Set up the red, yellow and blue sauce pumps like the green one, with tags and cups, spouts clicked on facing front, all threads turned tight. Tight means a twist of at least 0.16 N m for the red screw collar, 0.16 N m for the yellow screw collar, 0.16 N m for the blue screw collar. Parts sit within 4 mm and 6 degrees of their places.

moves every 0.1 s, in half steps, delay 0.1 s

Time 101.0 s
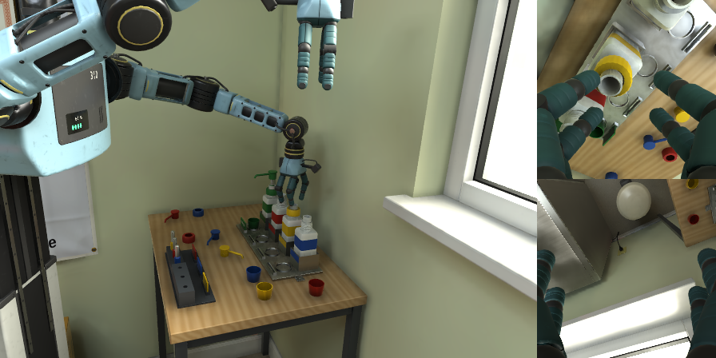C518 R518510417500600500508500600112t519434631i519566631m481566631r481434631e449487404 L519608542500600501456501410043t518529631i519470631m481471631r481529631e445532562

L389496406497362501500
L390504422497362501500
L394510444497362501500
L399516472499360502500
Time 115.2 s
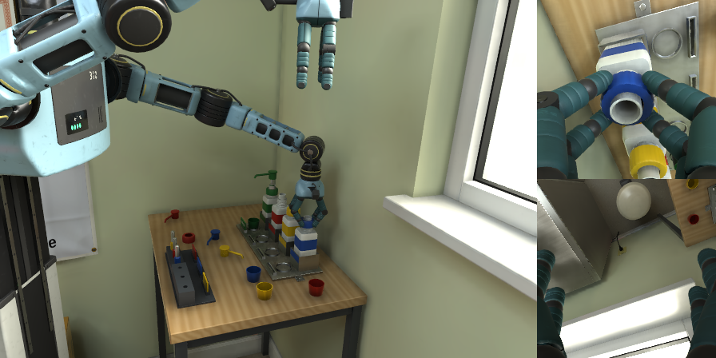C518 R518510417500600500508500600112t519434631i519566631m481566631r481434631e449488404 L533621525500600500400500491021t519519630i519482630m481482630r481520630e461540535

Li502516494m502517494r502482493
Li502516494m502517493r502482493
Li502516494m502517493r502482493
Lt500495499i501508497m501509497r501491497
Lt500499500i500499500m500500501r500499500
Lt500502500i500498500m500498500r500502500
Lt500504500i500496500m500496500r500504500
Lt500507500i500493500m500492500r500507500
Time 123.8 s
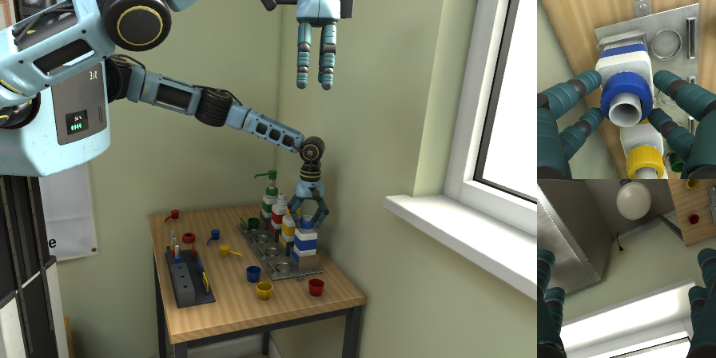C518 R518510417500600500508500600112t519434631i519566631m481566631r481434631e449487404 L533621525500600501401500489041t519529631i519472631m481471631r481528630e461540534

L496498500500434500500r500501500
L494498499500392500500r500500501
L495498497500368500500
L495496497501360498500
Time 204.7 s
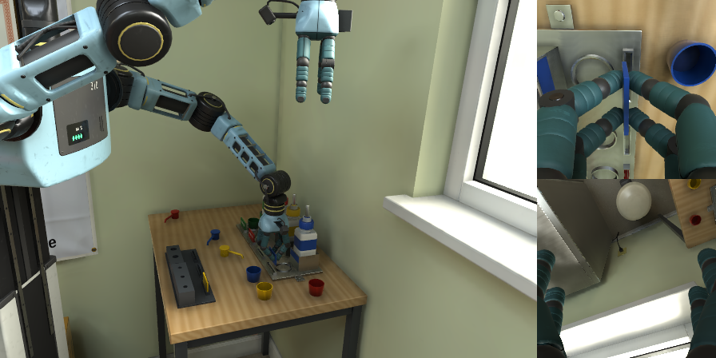C518 R518515417500600500508500600112t519434631i519566631m481566631r481434631e449493404 L508644516500600501406501466000t518506630i519492631m481492631r481506631e454546549

hold
L496516498503500499500
L495534497
L495544497504502497500
L496538495
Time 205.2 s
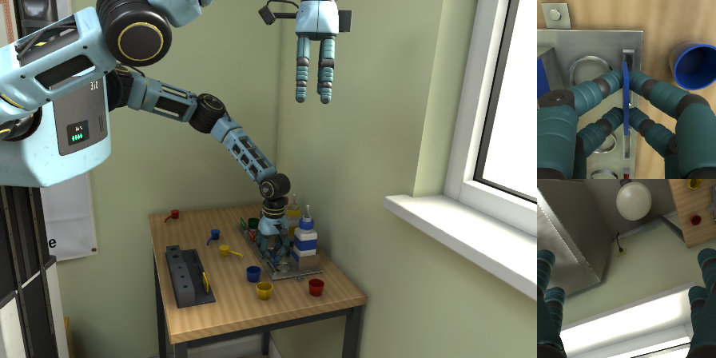C518 R518515417500600500508500600112t519434631i519566631m481566631r481434631e449493404 L507649516500600502406501466000t518506630i519492631m481492631r481506631e454548547

L498524499
L496518498500500500500
hold
hold
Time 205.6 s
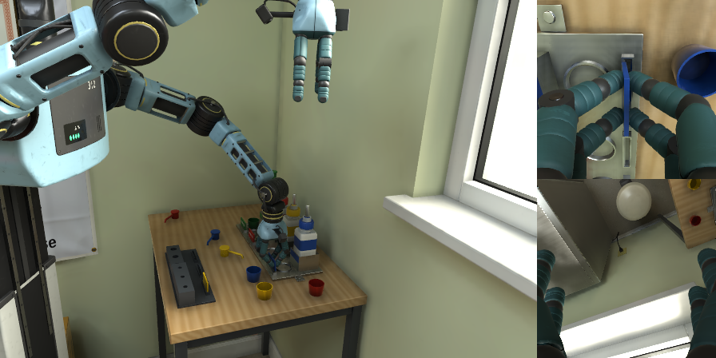C518 R517515416500600500508500600112t519434631i519566631m481566631r481434631e449493404 L507650515502600502406503466000t518506630i519492631m481492631r481506630e454549546

hold
hold
L496500500
L496484500
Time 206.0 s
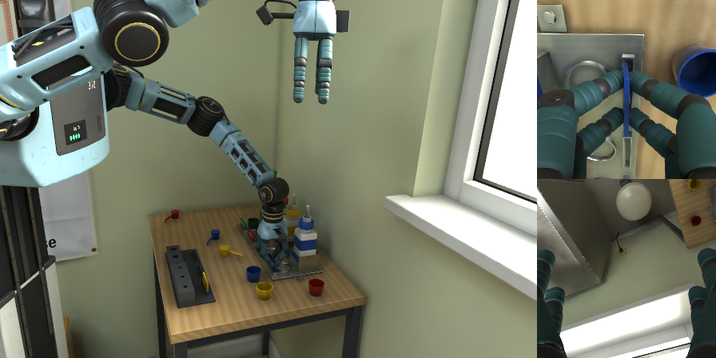C518 R517515416500600500508500600112t519434631i519566631m481566631r481434631e449493404 L507649515502600502406502466000t518506630i519492631m481492631r481506630e454549546

L498472499
L498460499
L496464498
hold
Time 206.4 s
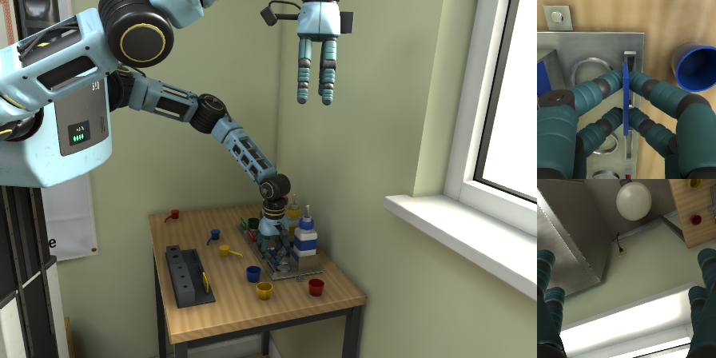C518 R518516417500600500508500600112t519434631i519566631m481566631r481434631e449493404 L508645515501600502406502467000t518506630i519492631m481492631r481506630e454546549

hold
hold
L498500499
hold
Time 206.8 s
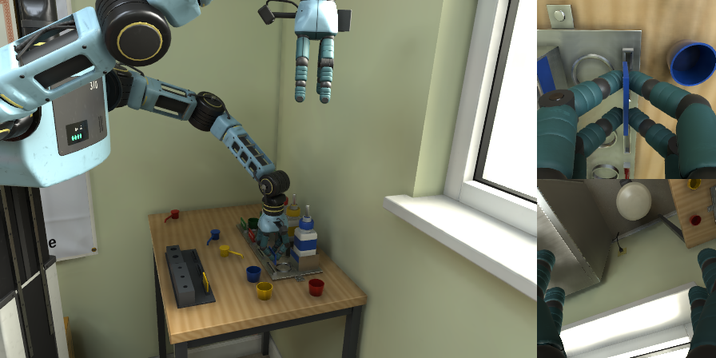C518 R518515417500600500508500600112t519434631i519566631m481566631r481434631e449493404 L508644515501600502406502467000t518506630i519492631m481492631r481506630e454546549

L496508498499500502500
L496526498499500506500
L496540498
L496542498500500504500
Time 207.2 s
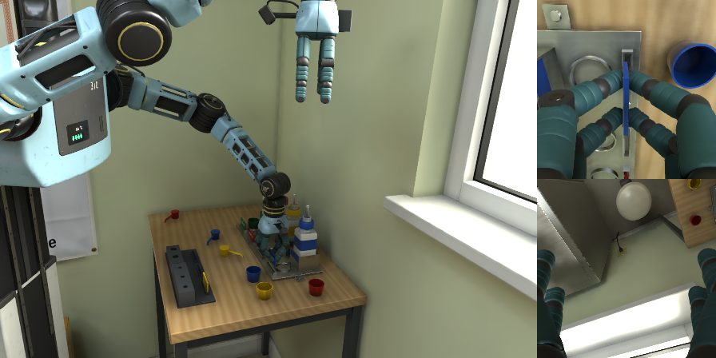C518 R518515417500600500508500600112t519434631i519566631m481566631r481434631e449493404 L507648515499600501406499467000t518506630i519492631m481492631r481506630e454548547

L498532499
hold
L498506499500500500500
L496500498
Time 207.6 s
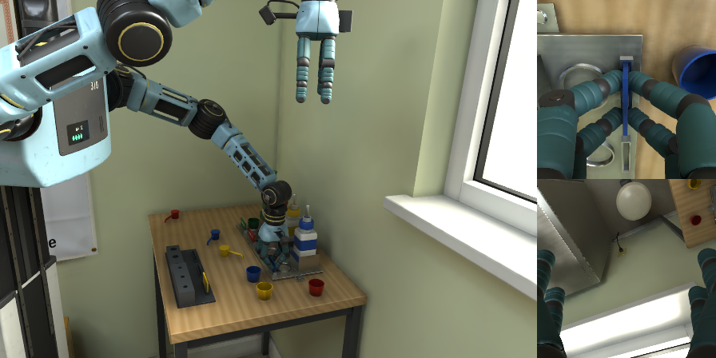C518 R518515417500600500508500600112t519434631i519566631m481566631r481434631e449493404 L507652516498600501406498466000t518506630i519492631m481492631r481506630e454551544

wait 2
Lt500492496i500515493m500515493r500487493
Lt500497499i500505498m500505498r500496498
Lt500501500i500499500m500499500r500501500
Lt500503500i500497500m500497500r500503500
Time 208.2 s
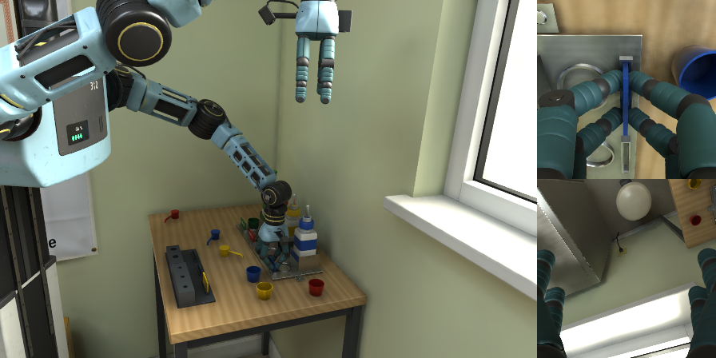C518 R518515417500600500508500600112t519434631i519566631m481566631r481434631e449493404 L507652516498600501406498467000t518507630i519491631m481491631r481508630e454551544

Lt500505500i500495500m500495500r500505500
Lt500507500i500494499m500494499r500507500
Li500496500m500496500
Lt500503501
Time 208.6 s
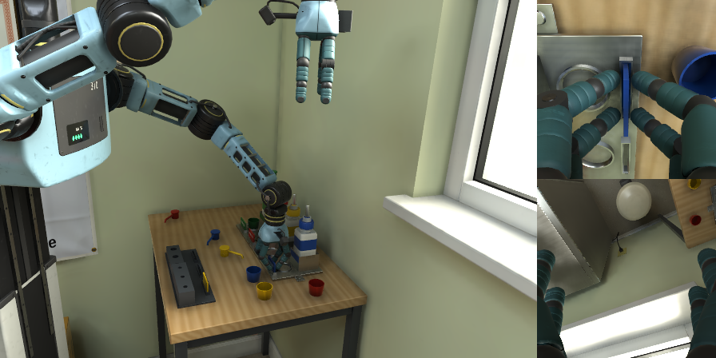C518 R518515417500600500508500600112t519434631i519566631m481566631r481434631e449493404 L507652515497600501406498467012t518514630i519485631m481485631r481514631e454551544

L498494499
L498476499
L495454497t500501500i500499500m500499500r500501500
L478428486
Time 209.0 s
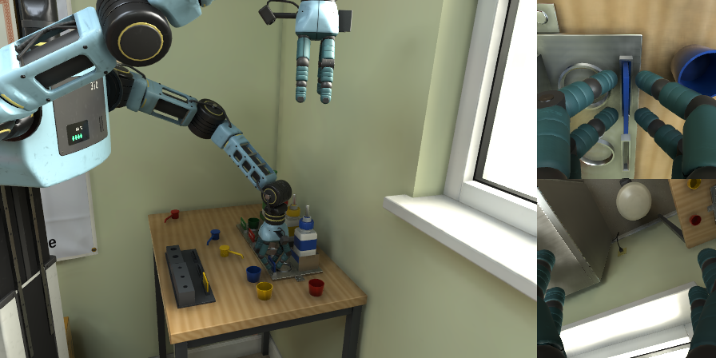C518 R518515417500600500508500600112t519434631i519566631m481566631r481434631e449493404 L507649515498600501406498467014t518515631i519485631m481485631r481515631e454549546

L454416476
L419436455498500499500
L388468439e483472536
L367496426498500499500
